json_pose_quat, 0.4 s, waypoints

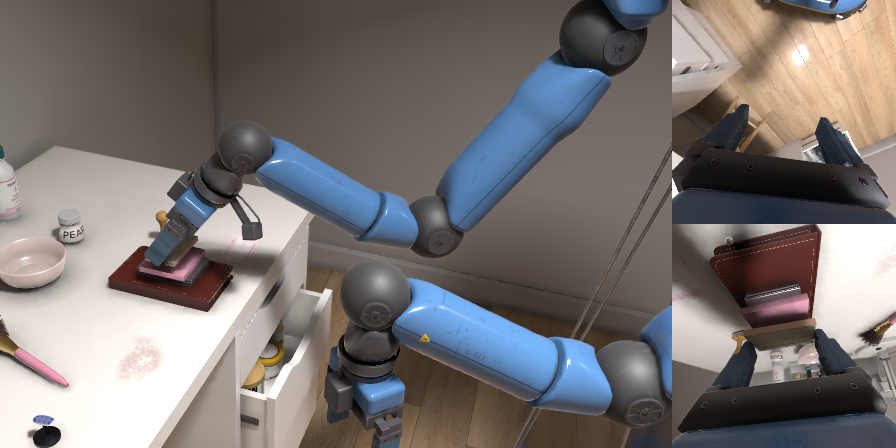R 631 -474 81, 40 -40 -82, 70 71 0, 81. L 531 -44 17, 0 0 -100, 0 100 0, 94. Camera 889 472 700, -43 -74 -51, -88 47 6
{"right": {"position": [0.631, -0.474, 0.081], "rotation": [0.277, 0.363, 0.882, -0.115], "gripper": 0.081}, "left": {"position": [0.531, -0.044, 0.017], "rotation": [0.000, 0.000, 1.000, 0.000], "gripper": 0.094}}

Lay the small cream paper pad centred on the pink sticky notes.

{"right": {"position": [0.630, -0.474, 0.069], "rotation": [0.278, 0.363, 0.882, -0.115], "gripper": 0.075}, "left": {"position": [0.531, -0.045, 0.017]}}
